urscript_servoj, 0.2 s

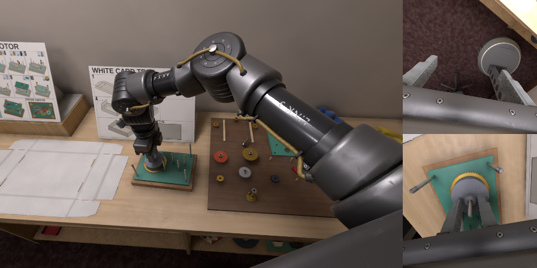R joints 95 -11 -119 64 -64 17 -79, 561 25 88, 0 0 -100, 92 -40 0, 28. L joints 3 123 4 139 -68 27 145, 296 459 311, 0 0 -100, 0 -100 0, 110. Torso joints 758. Base. Head -17 48. Camera 126 -22 652, 64 -19 -75, -29 -96 0
servoj([1.6535, -0.1932, -2.0854, 1.1166, -1.1208, 0.2988, -1.3751]) # right
rq_move(189) # right
servoj([0.0596, 2.1452, 0.0756, 2.4318, -1.1912, 0.4631, 2.5274]) # left
rq_move(0) # left
set_torso([0.758])
set_base([0.000, 0.000, 0.0000])
set_head([-0.2944, 0.8420])

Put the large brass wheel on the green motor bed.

servoj([1.7287, -0.1502, -2.0391, 1.1982, -1.1638, 0.3217, -1.3555]) # right
servoj([0.0592, 2.1463, 0.0771, 2.4328, -1.1905, 0.4637, 2.5292]) # left
set_base([0.000, 0.000, 0.0004])
set_head([-0.2955, 0.8423])
